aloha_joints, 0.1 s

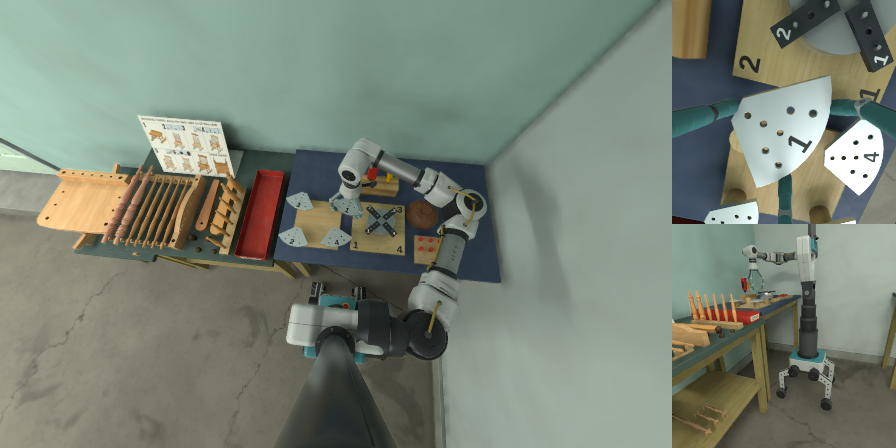R joints 90 27 -83 97 -92 96 86, 485 -6 977, 1 0 -100, -96 28 -1, 97, tips 0 -56 199, 47 29 199, -47 29 199. Torso joints 352. Base. Camera 66 2 1852, 36 4 -93, 11 -99 0
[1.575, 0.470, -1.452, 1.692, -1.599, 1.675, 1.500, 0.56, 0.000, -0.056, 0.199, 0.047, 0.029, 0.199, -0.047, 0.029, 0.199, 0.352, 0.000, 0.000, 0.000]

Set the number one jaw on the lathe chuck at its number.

[1.573, 0.633, -1.429, 1.886, -1.562, 1.697, 1.800, 0.47, 0.000, -0.036, 0.198, 0.032, 0.013, 0.198, -0.032, 0.012, 0.198, 0.352, 0.000, 0.000, 0.000]
